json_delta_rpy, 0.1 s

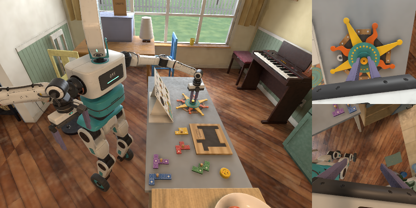R 240 -370 320, 0 0 -100, 0 -100 0, 128. L 525 541 48, 0 0 -100, 80 61 0, 27. Base. Camera 779 -637 917, -36 69 -62, 87 49 3

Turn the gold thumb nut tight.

{"left": {"rotation": {"roll": 0.0, "pitch": 0.0, "yaw": -12.7}, "grip": 0.00}}
